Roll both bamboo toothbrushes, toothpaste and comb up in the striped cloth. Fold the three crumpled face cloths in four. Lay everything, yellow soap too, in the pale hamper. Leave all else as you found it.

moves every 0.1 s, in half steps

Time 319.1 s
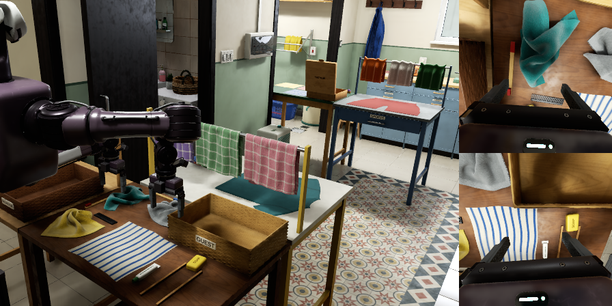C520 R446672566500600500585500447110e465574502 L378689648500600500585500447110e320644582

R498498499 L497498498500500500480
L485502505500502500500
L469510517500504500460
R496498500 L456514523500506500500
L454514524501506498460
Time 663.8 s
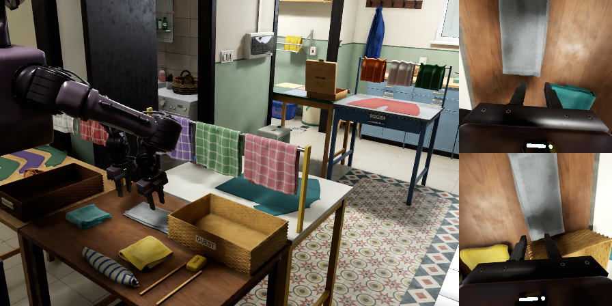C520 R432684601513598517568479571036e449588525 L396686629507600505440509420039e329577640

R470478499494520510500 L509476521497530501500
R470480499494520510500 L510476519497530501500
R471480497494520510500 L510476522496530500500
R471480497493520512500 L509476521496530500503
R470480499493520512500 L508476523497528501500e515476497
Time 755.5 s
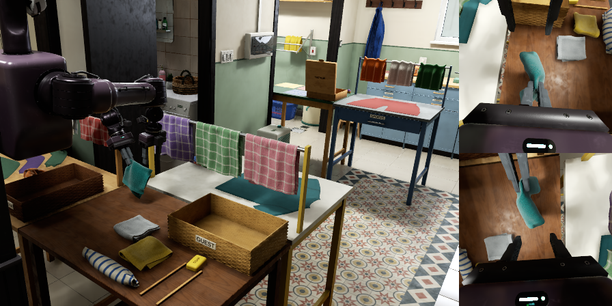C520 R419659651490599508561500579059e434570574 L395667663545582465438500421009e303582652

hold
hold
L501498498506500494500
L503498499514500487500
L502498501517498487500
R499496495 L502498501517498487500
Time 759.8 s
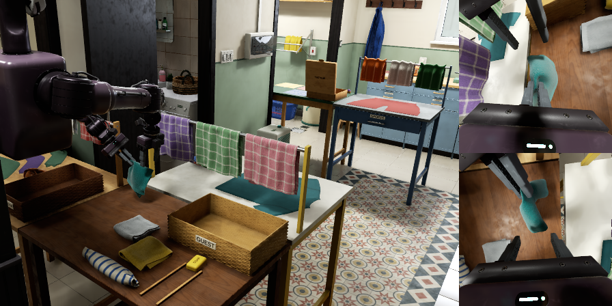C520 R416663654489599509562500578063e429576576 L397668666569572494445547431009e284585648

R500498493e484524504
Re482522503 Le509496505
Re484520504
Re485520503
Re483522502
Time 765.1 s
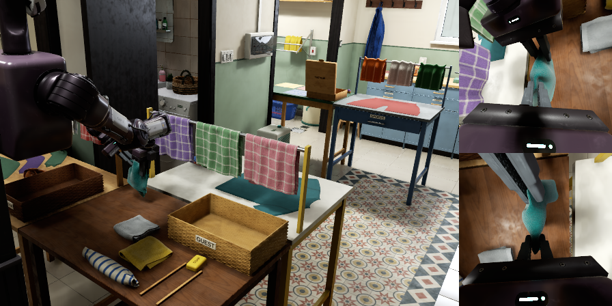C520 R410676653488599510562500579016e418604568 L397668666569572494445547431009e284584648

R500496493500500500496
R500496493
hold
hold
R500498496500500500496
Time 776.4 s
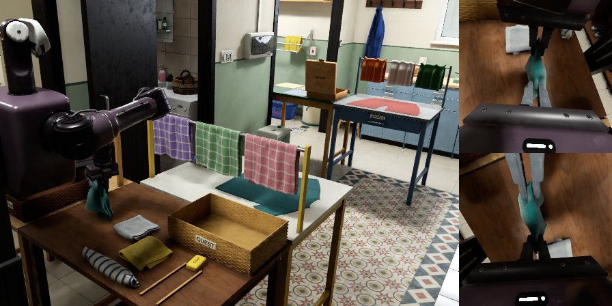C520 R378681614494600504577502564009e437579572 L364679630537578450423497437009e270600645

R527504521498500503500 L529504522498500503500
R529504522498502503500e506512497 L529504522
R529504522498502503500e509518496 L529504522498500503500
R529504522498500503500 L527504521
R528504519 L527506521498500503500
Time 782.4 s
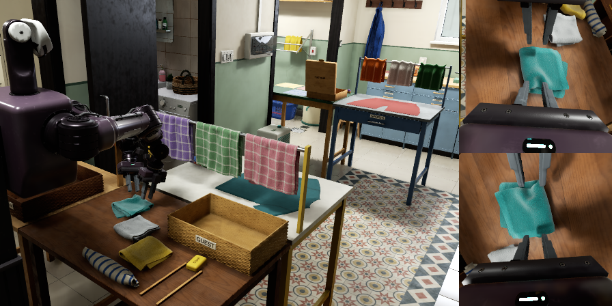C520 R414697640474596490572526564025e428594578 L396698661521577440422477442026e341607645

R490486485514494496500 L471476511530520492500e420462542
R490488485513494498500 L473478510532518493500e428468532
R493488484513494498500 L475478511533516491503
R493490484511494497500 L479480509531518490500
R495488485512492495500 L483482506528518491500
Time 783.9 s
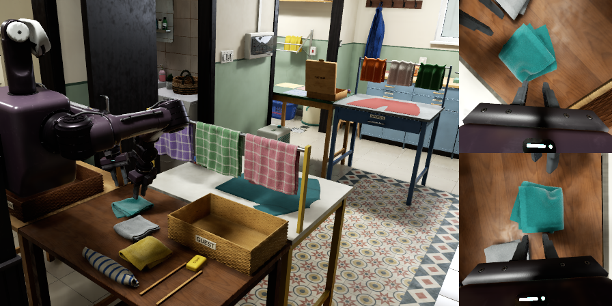C520 R409690629479596517562500579028e453585558 L385690657524597490403524500030e300593655

R489500480504500505500 L488500481521522503500
R488500481504500505500 L488500481520524505503
R488500481504500505500 L488500481519524504500
R490500481504500505500 L489500482520522502500
R489500482503500506500 L489500482520522502500
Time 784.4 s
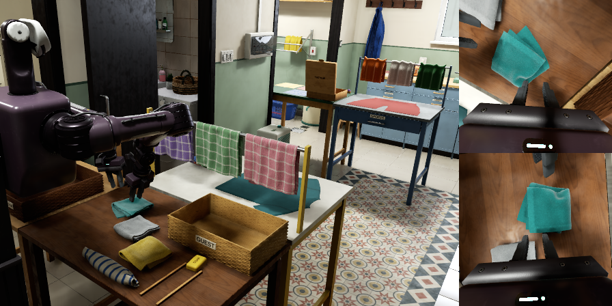C520 R406690624474594521562499579028e457586554 L382690653520598504405518525033e300591655

R488500481503500506500 L490498481520524502500
R489500480504500505500 L489500480519524504500
R489500482504500505500 L488500481519522504500e512494500
R489500482504500505500 L489500482520522502500e510490503
R490500481504500505500 L489500482520524502500
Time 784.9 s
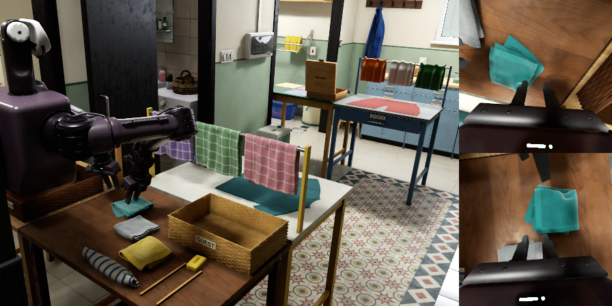C520 R403691620470592524562500578028e460588549 L379690648520596518413509548033e301590655

R488500481504500505500 L488500481521524503500
R489502482504500505500 L489500482519522504500
R493500489 L493500489511512502500
hold
hold
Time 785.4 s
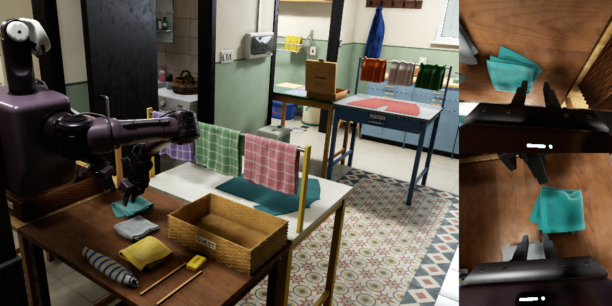C520 R401691617467590527562499578028e462589546 L377691645521594527421500561033e302589655

L498498499500500500500
R499498497 L499498497
hold
R501498498 L501500498
R500500500 L502500501
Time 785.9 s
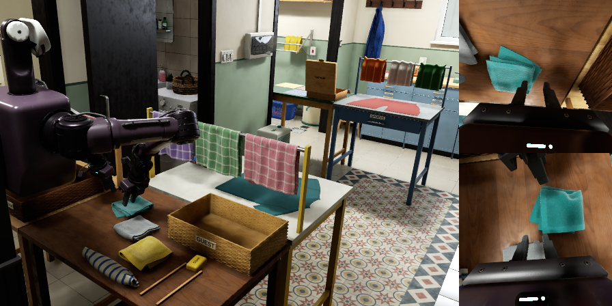C520 R401691617467591527562500578028e462589546 L377691645521594527421500561033e302590655

hold
hold
hold
R494498506497514498503 L494496503496490500500
R490498513490528497500 L487494511490478501500
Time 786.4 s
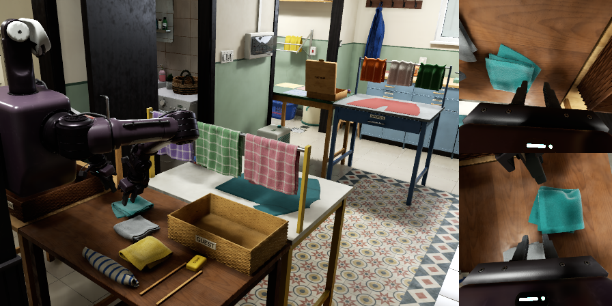C520 R400691618470591527567501574028e461590547 L376690646520595526418502557033e302590655

R486500515490532497500 L483494513490474501500
R486500515490532497504 L485494514490474501500
R489500515490532497500 L486494513490474501500
R489498515490532497500e474502536 L486492513488474500500
R487498514490532497500 L484492512488474500500
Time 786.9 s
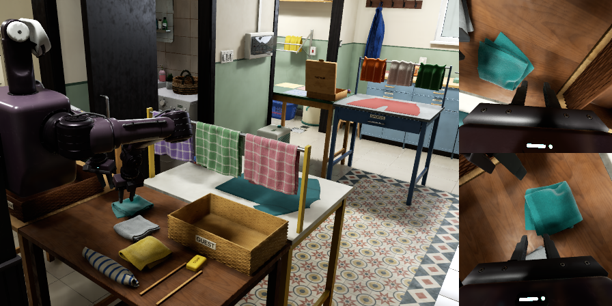C520 R397691623481595525587504549032e456592555 L372689651514597519406506534033e298589655

R487498514490532497500 L484492512490474501500
R488500512489534496500 L486494513490474501500
R490500513490532497500 L486494513490476501500
R489500515490532497500 L484494512490476501500
R487500514490532497500 L485492510490474501500
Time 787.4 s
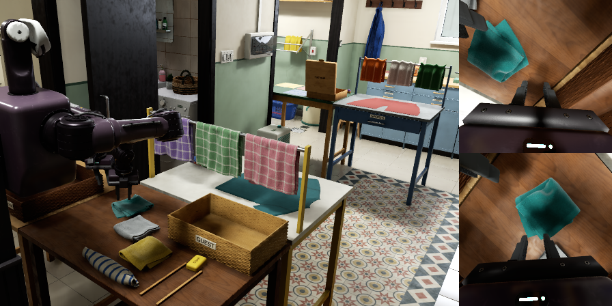C520 R394691628491598520598505519032e448594564 L368688655509599512401508510033e294589655

R486502513495530497500 L485494510491472499500e494494499
R486502513498526499500 L484496507491470499500
R487502511501526498500 L486494504491470499500
R487502511501526498500e475506520 L486496504491470499500
R484502512501526498500 L485496505491470499500
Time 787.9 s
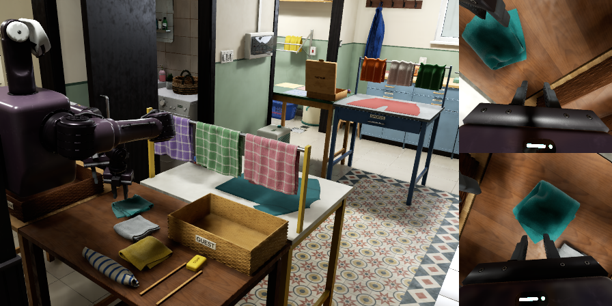C520 R390692632498598520600503493032e441597569 L363687657507600505402508480033e291589654

R484502512504526498500 L484496507492470498500
R484504512504526498500 L484494507492470498500
R486502513501526498500 L485494505491470499500
R486502513501526498500 L486496504491470499500
R487504511501526498500 L486496504491472499500
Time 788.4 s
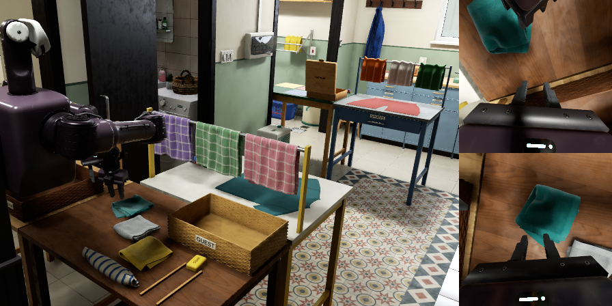C520 R385694636506598521595501468032e433600574 L359686659508600499412506452033e286590653

R484504512501526498500 L485496505491472499500
R484502512501526498500 L485496505491470499500
R484502512501524498500 L485496505491470499500
R487502511501524498500 L485494505493470500500
R487502511502526497500 L485494505493470500500
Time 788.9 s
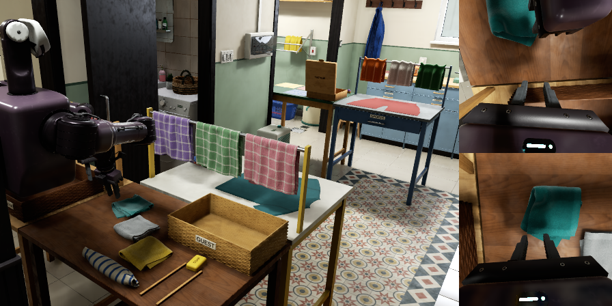C520 R381695640512597519584500446032e424603578 L355685662509599493430502429033e281591651

R487502511504524498500 L485496505492472498500
R490500506503514499500 L492498502494484499500
R498500499500506500500
hold
R502498497 L502498497502500501500
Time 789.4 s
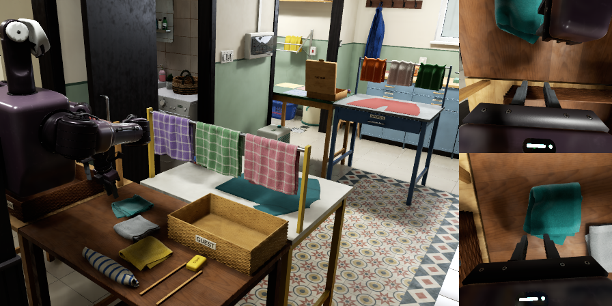C520 R380696641515597519578500438032e419605580 L354685663511599491438499422033e279591650

hold
hold
hold
hold
R503516502500498500503
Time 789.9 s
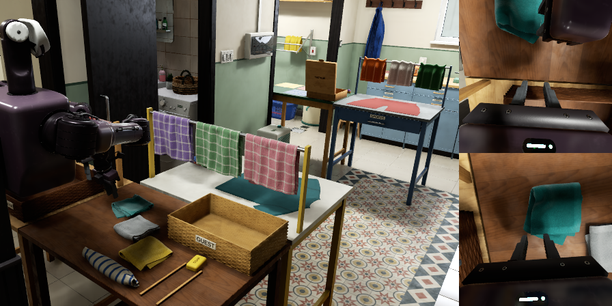C520 R379696642515597519578500438032e419605580 L353685663511599491438500422033e279591650

R508532507500498500505e488526497
R507538508e485540494
R507536508e486540492 L499498497e503494502
R504528505e488530493
R503518499e491520495
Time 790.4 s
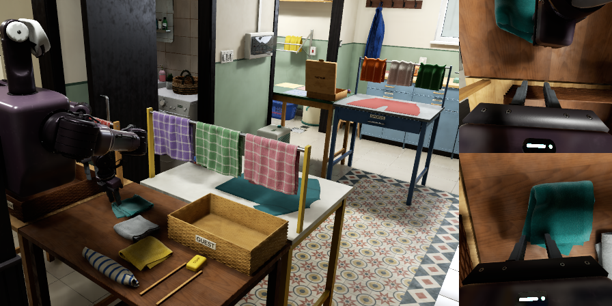C520 R381705644515597518579500438037e417613578 L353685663510599491438500422033e279590650

R503512499e493516496
R503512499e493514496
hold
R501500498
hold
hold
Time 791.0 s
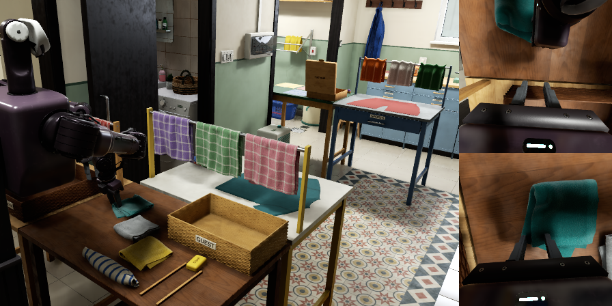C520 R381708645515597519579500438037e416616577 L353685663510599491438500422033e280590650

R502500497503500499493
Re500510496
hold
R502500497500502500500e495512497
R500500496500502500494e496514495
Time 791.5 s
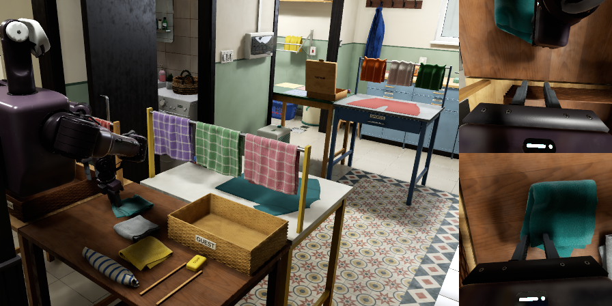C520 R382708644515597519578500438026e416618576 L353685663510599491438500422033e280590650

R500498496e496512495
R500498496500500500494
hold
R499498497500500500497
R499498497502500501494
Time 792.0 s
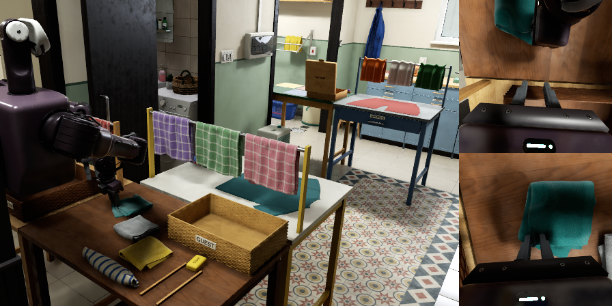C520 R382708644516597519578500438017e416619575 L353685663510599491438500422033e280590650

hold
R502500497500500500497
hold
R501500498500500500497
hold
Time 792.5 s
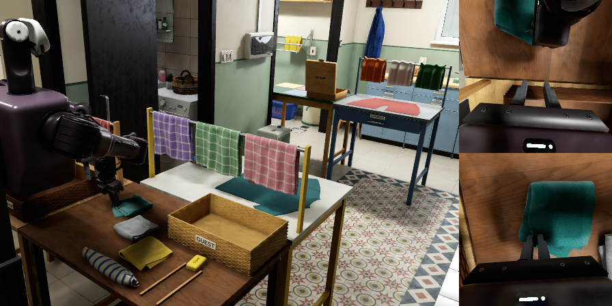C520 R382708644515597519578500438009e417619575 L353685663510599491438500422033e280590650

hold
hold
R500500496500500500497
hold
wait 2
R499500497500500500497
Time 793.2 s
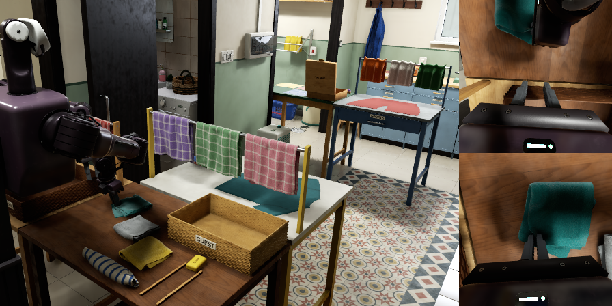C520 R382707644516597519578500438006e417619575 L353685663510599491437500422033e280590650

hold
R499502497
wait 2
R503488499496494502504 L501498498500496500500
R508474502494488503500 L501498498500492500500
R511468504491486504500 L499498497500490500500
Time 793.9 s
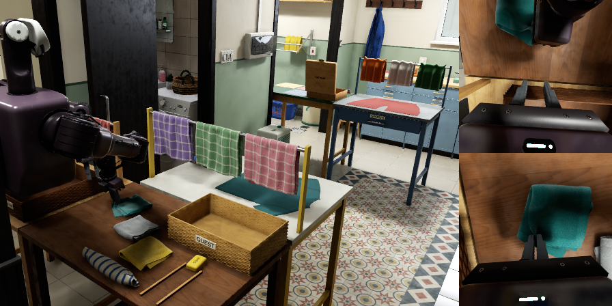C520 R383705645514597518581499441004e418618576 L354685663511599491440499420033e279590650

R511466504491486504500 L500498496500490500500
R509464505494486503500 L500498496500492500500
R510466503494486503500 L500498496500490500500
R515474502495480501500 L503500495499484502500
R518482501495474501500 L508502493498478503500
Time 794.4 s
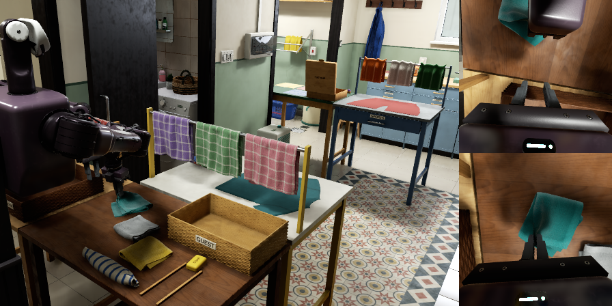C520 R386696647508599512589498454005e419613577 L354685662511599492449499414033e279591650

R522484501496472502500 L511502493498476503500
R522484501496470502500 L511502493500476504500
R522484501496470502500 L512502491500476504500
R521484500496470502500 L510502490499474502500
R521484500496472502500 L508504493499474502500
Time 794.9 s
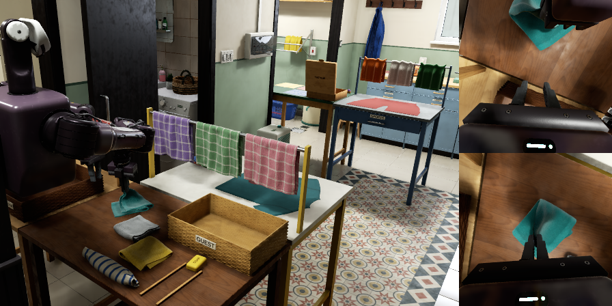C520 R392692648503599510598499481005e423609577 L357686661510599493471496404033e282592651

R522484501496472502500 L508504493498476503500
R523484500496470502500 L509502492498476503500
R523486500496470502500 L512502491500474504500
R524492498499470502500 L517506487498472503500
R528500496502468501500 L523510484499468502503
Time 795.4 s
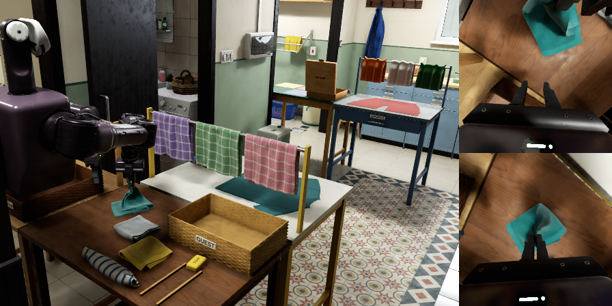C520 R398689649498600507600501509005e425605577 L360688659508599493497494400033e286594652

R533504496502466501500 L526510483499466502500
R533504496502466501500 L530510480496466502500e533506507
R531504495502466501500 L529510482496466502500
R531504495502466501500e507490500 L528510484499466502500
R530504497502468501500e503488502 L524510482499466502500
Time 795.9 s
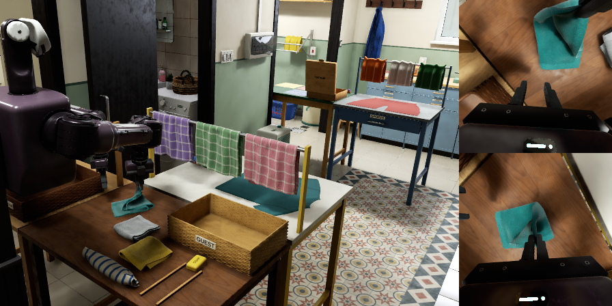C520 R407691649495600507591502541005e430603575 L368691655508599494529492405036e293596654

R530504497502468501500 L526510483496466502500
R531504495502466501500 L526510483496466502500
R531504495502468501500 L526510483499468502500
R516502496502482501500 L516504488499480502500
R505500496500494500500
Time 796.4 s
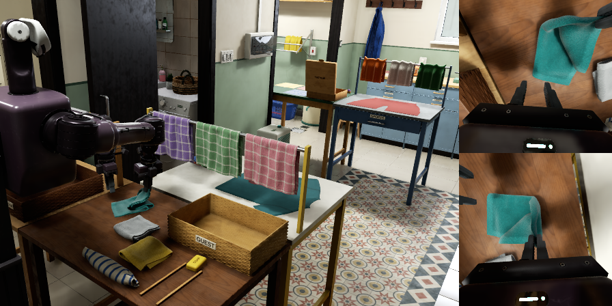C520 R414692649492599506577502563005e432602574 L375694651508600494555491417036e300600654

hold
hold
hold
hold
hold
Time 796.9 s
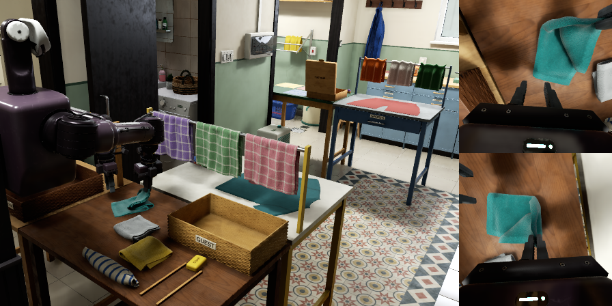C520 R414692649492600506577502564005e432602575 L374694652508599494556490417036e300600654

hold
hold
hold
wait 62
L506514497500502500500
L512528495499504502500
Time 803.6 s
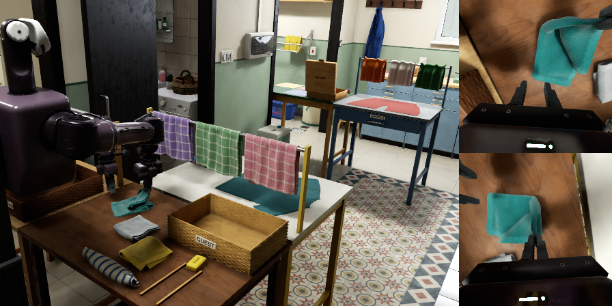C520 R414692649492600506577502564005e432602575 L375696652507600493555490417036e301600654

L513532494497504501500
L514530496497504501500
L513530498499504502500
L512528495499502502500
L507524495
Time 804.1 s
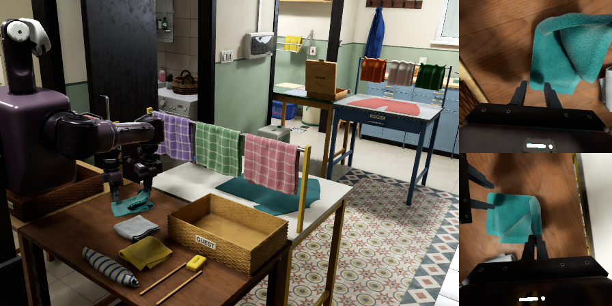C520 R414692649492600506577502564005e432602575 L379705651506599491552489415036e307605654

L502518497
L498516499e512502500
L499514497
L501506498
L499502497
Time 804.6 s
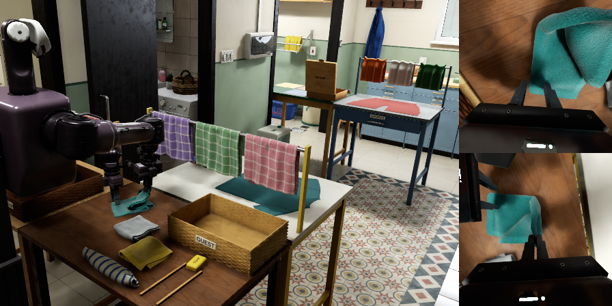C520 R414692649492600506577502564005e432602575 L379709651506599491552489415036e309606654

hold
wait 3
L502500497
hold
L499500497500502500494
L499500497
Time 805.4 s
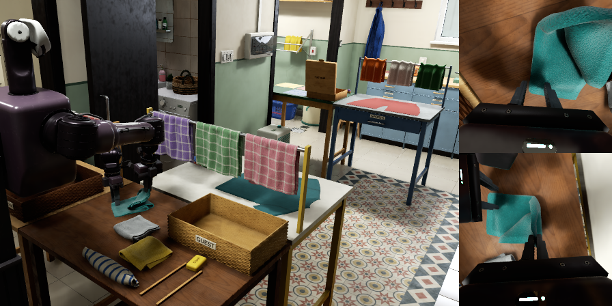C520 R414692649492600506577502564005e432602575 L379709651506599491552489415036e309606653

L500498496
L501498494
hold
L501498494500500500494
L501500494
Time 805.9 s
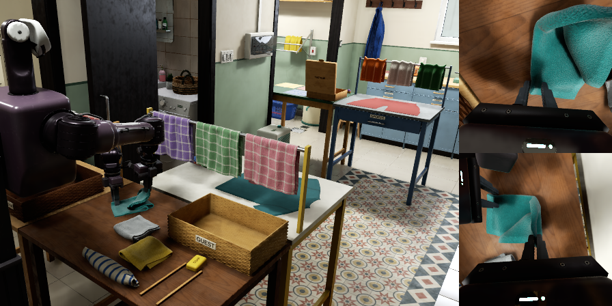C520 R414692649492600506577502564005e432602575 L379709651506599491552489415024e309606653

L500500496500500500494
L502500497
L502500497502500501494
L500502496
L500500496500500500496
